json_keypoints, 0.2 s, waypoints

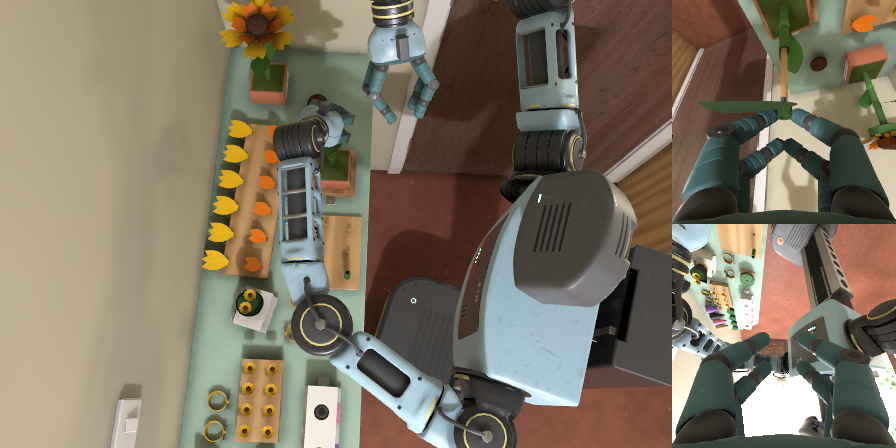R 330 -192 504, -35 55 -76, -86 -52 3, 28, tips 19 -22 131, 19 22 131, -19 22 131, -19 -22 131. L 466 -256 278, -5 -66 -75, 100 -8 0, 11, tips 19 14 130, 19 -13 130, -19 -6 128, -19 7 128. Base. Camera 288 254 1284, 9 -28 -95, -94 -33 0
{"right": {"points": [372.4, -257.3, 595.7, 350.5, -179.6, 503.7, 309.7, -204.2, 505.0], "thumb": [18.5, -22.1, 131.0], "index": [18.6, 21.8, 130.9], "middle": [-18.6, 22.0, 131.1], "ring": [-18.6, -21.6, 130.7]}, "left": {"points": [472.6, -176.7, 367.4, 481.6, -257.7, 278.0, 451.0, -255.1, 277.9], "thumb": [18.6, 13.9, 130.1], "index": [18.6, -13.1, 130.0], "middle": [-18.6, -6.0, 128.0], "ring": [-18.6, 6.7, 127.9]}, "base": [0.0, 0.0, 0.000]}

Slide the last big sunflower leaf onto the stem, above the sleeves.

{"right": {"points": [372.4, -257.1, 595.7, 350.5, -179.5, 503.7, 309.7, -204.1, 505.1], "thumb": [18.5, -22.2, 131.0], "index": [18.6, 21.5, 130.8], "middle": [-18.6, 21.5, 131.0], "ring": [-18.6, -21.1, 130.8]}, "left": {"points": [472.6, -176.9, 355.1, 476.2, -257.5, 265.7, 456.3, -255.8, 265.6], "thumb": [18.6, 6.0, 127.2], "index": [18.6, -1.4, 125.2], "middle": [-18.6, -1.4, 126.1], "ring": [-18.6, 2.1, 126.0]}, "base": [-0.1, -0.1, 0.000]}
